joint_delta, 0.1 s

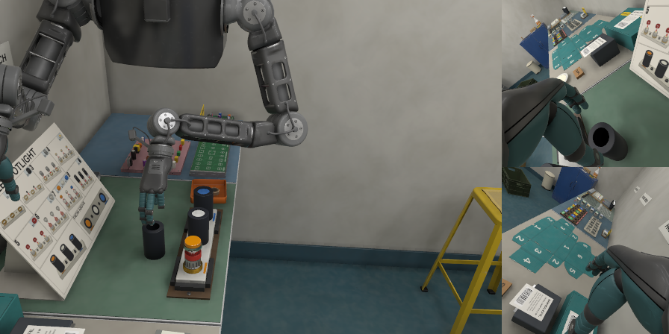R joints 45 12 -24 85 14 -88 22, 679 -162 1163, 0 0 -100, 100 0 0, 96, tips 15 -12 123, 21 106 124, 4 106 125, -13 107 122. L joints 12 24 -63 121 -12 -88 65, 355 17 962, -1 -1 -100, -100 0 1, 73, tips 15 -3 124, 24 -91 125, 6 -91 125, -10 -40 66. Torso joints 529. Base. Camera 1300 267 1626, -88 0 -48, -3 100 5

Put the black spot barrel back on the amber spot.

L491500493467486532511501t500500500i500500500m500500500r500500500 B500500500
